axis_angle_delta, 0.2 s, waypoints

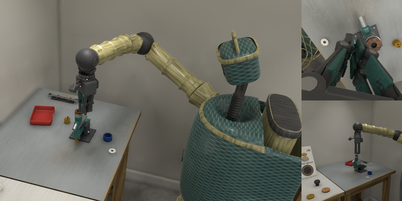R 645 18 220, 1 -1 -100, 75 -66 1, 6. Camera 244 1119 1033, 10 -84 -54, -97 -20 13

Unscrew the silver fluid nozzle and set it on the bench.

position: -2.5 1.5 -4.2; rotation: 0.05 0.15 -0.99 2.5; gripper: 0.0
